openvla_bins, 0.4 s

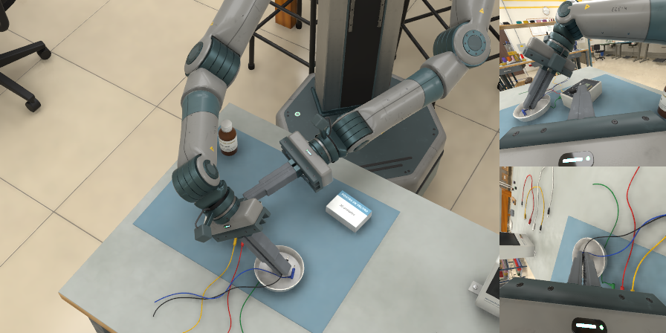R 63 201 1373, 63 69 36, -66 23 71, 4. L 1 64 1437, -83 53 -15, -52 -67 53, 0. Camera 1254, -5 -59 -81

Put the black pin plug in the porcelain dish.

128 128 128 128 128 128 29 128 128 128 128 128 128 0
